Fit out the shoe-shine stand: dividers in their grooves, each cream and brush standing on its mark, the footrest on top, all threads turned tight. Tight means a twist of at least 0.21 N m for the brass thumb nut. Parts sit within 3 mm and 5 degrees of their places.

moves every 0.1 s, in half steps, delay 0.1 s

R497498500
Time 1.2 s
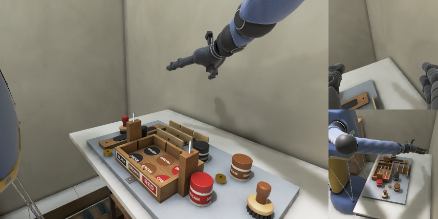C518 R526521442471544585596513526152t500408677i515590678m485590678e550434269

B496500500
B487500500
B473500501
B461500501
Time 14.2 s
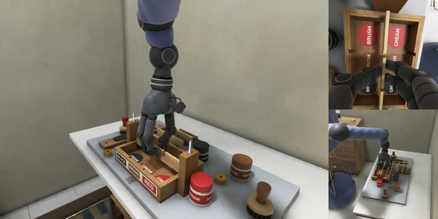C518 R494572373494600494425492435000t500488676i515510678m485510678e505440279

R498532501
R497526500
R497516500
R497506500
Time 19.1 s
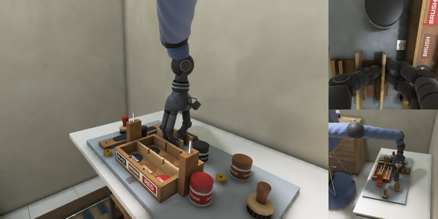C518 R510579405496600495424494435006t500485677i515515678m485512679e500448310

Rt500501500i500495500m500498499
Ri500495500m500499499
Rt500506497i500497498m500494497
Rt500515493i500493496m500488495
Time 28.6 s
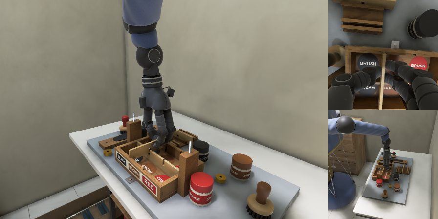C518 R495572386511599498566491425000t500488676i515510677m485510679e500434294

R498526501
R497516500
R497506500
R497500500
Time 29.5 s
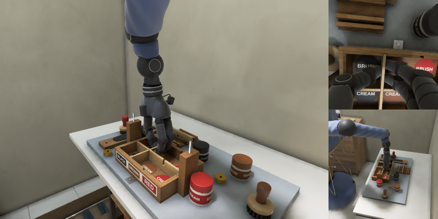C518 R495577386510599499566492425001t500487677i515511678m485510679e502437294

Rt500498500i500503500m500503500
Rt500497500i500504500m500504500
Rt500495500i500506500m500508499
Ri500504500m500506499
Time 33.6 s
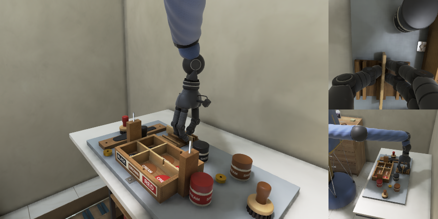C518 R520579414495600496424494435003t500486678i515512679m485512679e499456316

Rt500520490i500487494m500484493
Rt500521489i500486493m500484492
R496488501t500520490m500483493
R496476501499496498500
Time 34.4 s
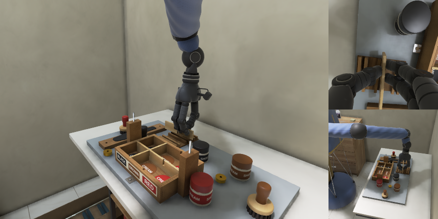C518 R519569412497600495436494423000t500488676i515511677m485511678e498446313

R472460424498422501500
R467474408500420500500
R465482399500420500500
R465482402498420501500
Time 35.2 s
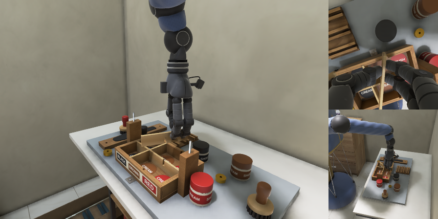C518 R507561376504600495544494410000t500488676i515511677m485511678e501429280

R492526486498462501500e510520493
R496522495498476501500e512526496
Re509520498
R497502500500498500500
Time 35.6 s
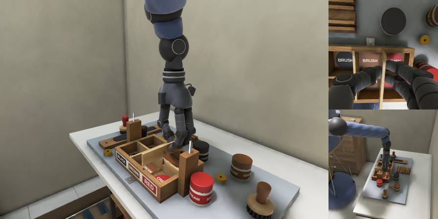C518 R506566373504600495565494424000t500488676i515511677m485511678e503432278

hold
hold
hold
hold
R498500501497498500500
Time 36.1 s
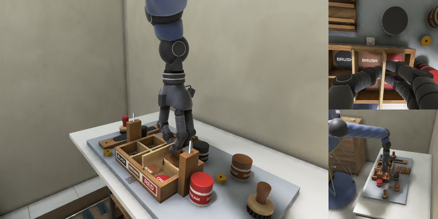C518 R506567372504600495565494424000t500488676i515511677m485511678e503432278

R498506501
R500510503498498501500
R500510500
R498506501
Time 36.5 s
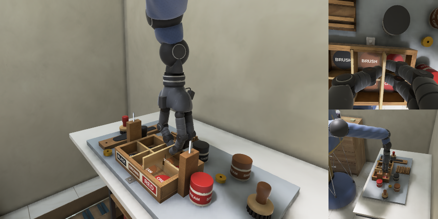C518 R507569373503600494566493425000t500488676i515511677m485511678e503434280

R497504500
hold
hold
R498498501
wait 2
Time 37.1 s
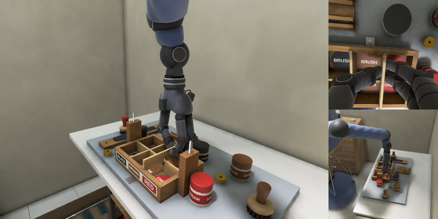C518 R507570373503600494566493425000t500488676i515511677m485511678e503434280

hold
R497504500499500498500
R497512500
R497522500
R497528500
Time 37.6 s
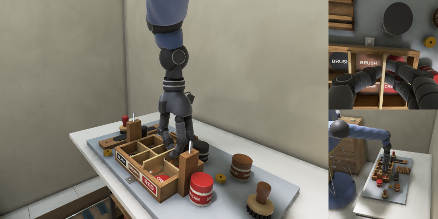C518 R507573373504600493566492425000t500488676i515511677m485511678e504436281

R497526500
R498516501e510530497
Re509526496
R497500500
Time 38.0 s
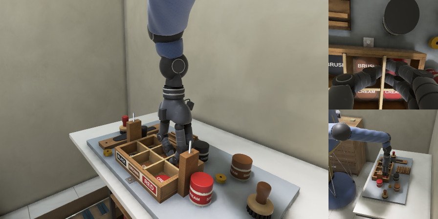C518 R507577373504600493566492425000t500488676i515511677m485511678e505441281

hold
hold
Rt500510496i500493497m500491497
Rt500499500i500499500m500499500
Rt500499500i500501500m500501500
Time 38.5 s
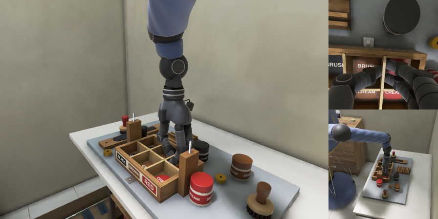C518 R507577373504600493566492425002t500487677i515512678m485511679e505441281

R497496500t500498500i500503500m500503500
R497488500t500497500i500504500m500504500
R498476501t500495500i500506500m500506500
R498456501i500504500
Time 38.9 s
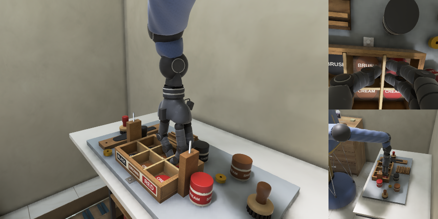C518 R507575373504600493566492425010t500483677i515516678m485515679e505439281

R500440503502500499500i500502500
R514426509506500495500
R533424521513498491500m500500499
R556454533519496486500e499488468
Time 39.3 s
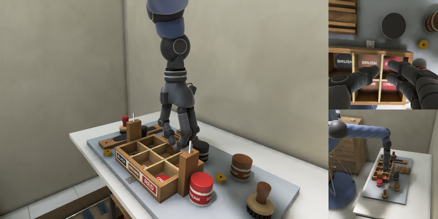C518 R510561375507600498566494425015t500481677i515518678m485518678e503433275

R572490541526494481500e508512467
R571514540524494482500e514528468
R558522532523496483500e514534472
R539516523516498488500
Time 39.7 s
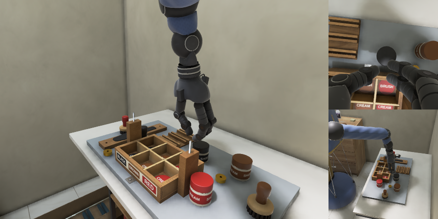C518 R525562383518597515569498427014t500481677i515518678m485518678e505436270

R522508513511498492500
R508502507
R500500503
hold
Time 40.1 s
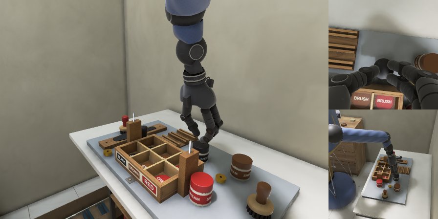C518 R528564385522596520569499428014t500481677i515518678m485518678e506438268

hold
Rt500496500i500504500m500504500
R497498500t500487500i500513500m500513500
R497504500t500480499i500520500m500520500
R499514498t500482499i500518500m500518500
R500528500t500489500
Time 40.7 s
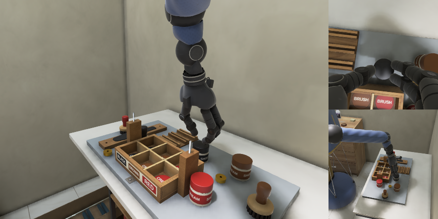C518 R528565385522596520569499428044t500466676i515532678m485532678e506439268

R500536500e514544502
R498532501e516550495
R497522500e514546492
R497508500500500500500e508526497
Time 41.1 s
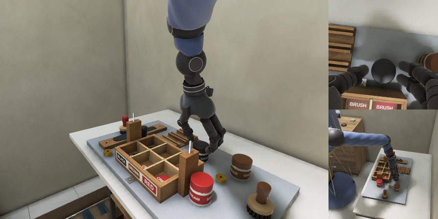C518 R529572385522596520569499428059t500458677i515540678m485540678e509447268

R496500501
hold
hold
Rt500504500i500496500m500496500
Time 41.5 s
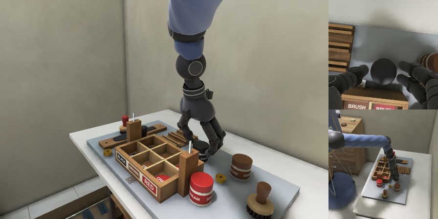C518 R529573385521596520569499428059t500458677i515540678m485540678e509447268

Rt500505500i500495500
Rt500505500m500495500
Rt500505500i500495500m500495500
Rt500505500i500495500m500495500
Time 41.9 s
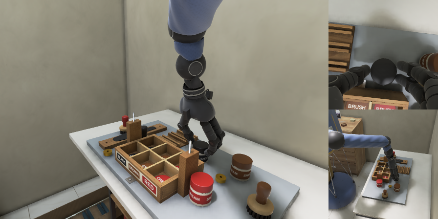C518 R529573385521596520569499428050t500463677i515535678m485536678e509447268

Rt500501500i500495500m500495500
Rt500503499i500499500m500499500
R497496500t500508498i500496499m500496499
R497486500t500513497i500493498m500493498
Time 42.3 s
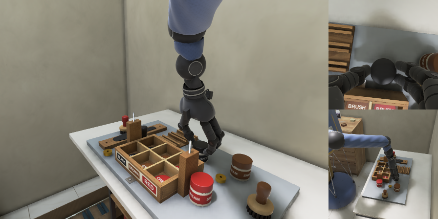C518 R529573385521596520569499428046t500465677i515533678m485534678e509447268

R497472500t500513497i500492498m500491498
R497448500t500513497i500490498m500490498
R493428498500498500500
R475414489500496500500
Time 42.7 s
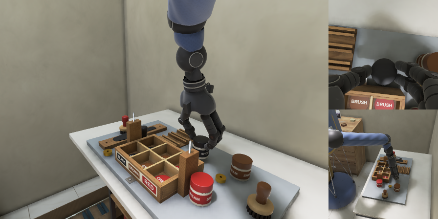C518 R528564385521596520570500428045t500466677i515533678m485533678e508443266

R449418475500496500500e486456463
R423438462500496500500e486462458
R406464457500496500500e492478462
R397480464498496501500e495486474
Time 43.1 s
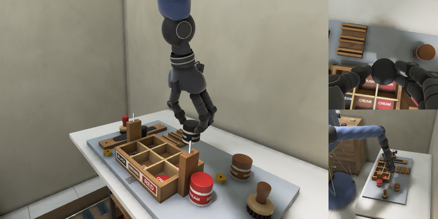C518 R514551378521595521572500430045t500466677i515533678m485533678e505435257

R389484477498494501500e494484492
R385484495e492480516
R385484510498496501500e491480539
R388492523498496501500e493482555
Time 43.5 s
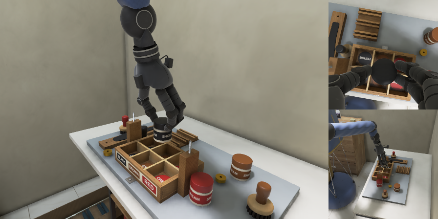C518 R492548376521595522574499433045t500466677i515533678m485533678e503430260

R396506531498494501500e494490569
R423532527e501510562
R453550517e509530543
R478546507501498502500e513534521
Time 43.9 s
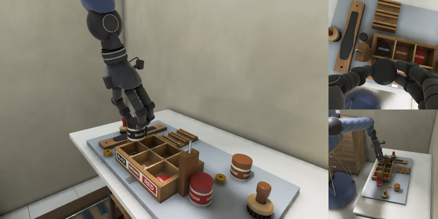C518 R475554381520596521576499434044t500466677i515533678m485533678e502430273

R491528502e509524506
R497512500500498500500
hold
hold
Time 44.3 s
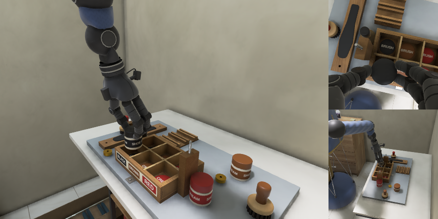C518 R475559381520596522576499435044t500466677i515533678m485533678e503433275

hold
R497502500
R497512500
R498526501
R498536501
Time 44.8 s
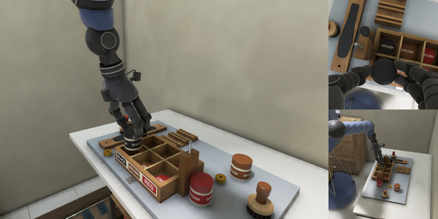C518 R475561381519596522576499436044t500466677i515533678m485533678e504435276

R498538501
R497532500
R497520500
R497512500
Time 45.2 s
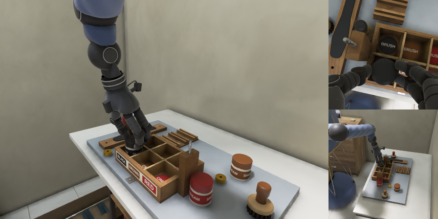C518 R475569381519596522576499436044t500466677i515533678m485533678e506440277

R498504501
hold
hold
Rt500506499i500495499m500495499
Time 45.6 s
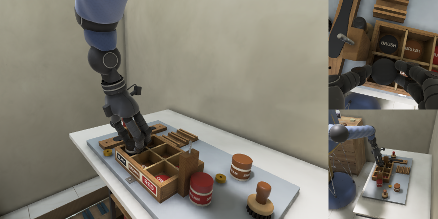C518 R475570381520596522576499436046t500465677i515533678m485534678e506441278

Rt500501500i500499500m500499500
Rt500499500i500502500m500502500
Rt500498500i500503500m500503500
Rt500496500i500504500m500504500
Rt500492500i500508500m500508500
Rt500486500i500513500m500516500
Rt500489500m500517500
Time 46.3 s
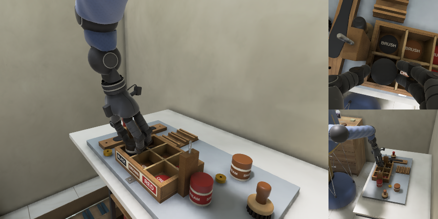C518 R475570381519596522576499436058t500459677i515540678m485540678e506441278

Rm500508500
Rm500500499
Rm500497500
hold
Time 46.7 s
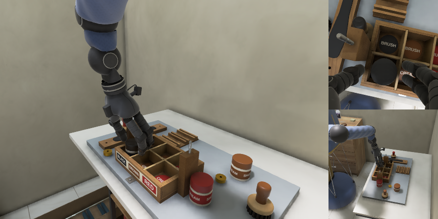C518 R475570381519596522576499436077t500450677i515548678m485550678e506441278

hold
hold
R497492500
R497482500
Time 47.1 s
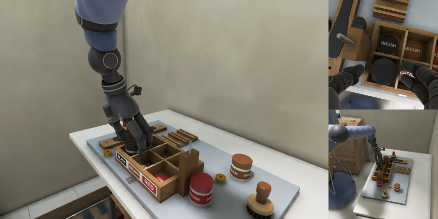C518 R475570381519596522576499436076t500450677i515548678m485549678e506441277

R497466500e495480489
R497448502e491468484
R496430501e489460475
R497410502e484452472
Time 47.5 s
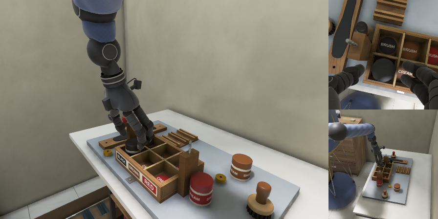C518 R475562381520596522576499436076t500450677i515548678m485549678e504434275

R510406497500502500500e484452465
R535416494500504500500e488464454
R562450489500508500500e497488452
R585490484500510500500
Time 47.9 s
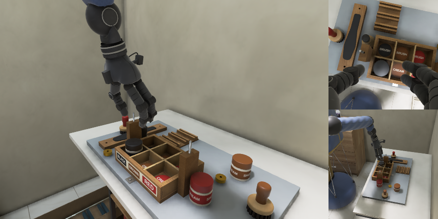C518 R480544380520595522575500434076t500450677i515548678m485549678e501425266

R596520482500512500500
R600528481500512500500
R599528479499514498500e513532471
R599526479499514498500e511528475
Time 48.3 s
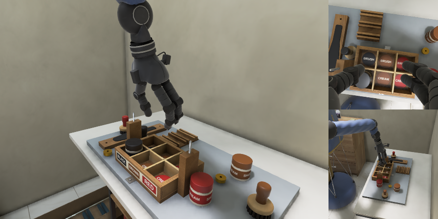C518 R501548376521596520569500428076t500450677i515548678m485549678e504432258

R596526482500512497500e511530477
R597528481500512497500e512532479
R600526481500512497500e511532485
R599526482502514499500e509530488
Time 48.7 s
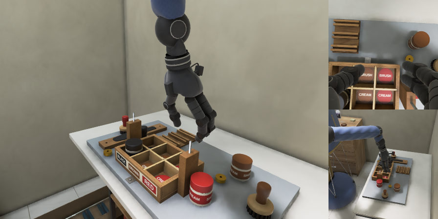C518 R522555372523596518562500422076t500450677i515548678m485549678e506438254

R597526481502514499500
R596524482500512497500
R587522483499510498500
R577520486499510498500
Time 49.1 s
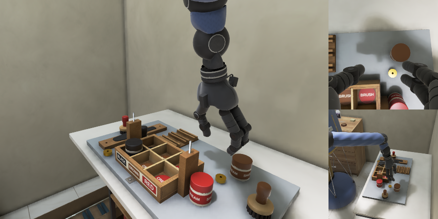C518 R543561368524596516555500416076t500450677i515549678m485549678e507443253

R557514490500508497500
R535508494
R515502497500502497500
R504496499
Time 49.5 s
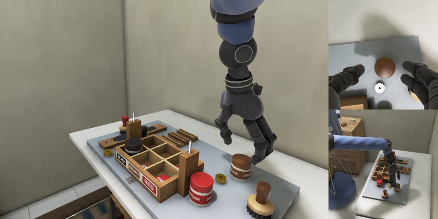C518 R555564366525596514551500414076t500450677i515549678m485549678e508446253

hold
hold
hold
R497504502t500505500i500495500m500495500
R497514502
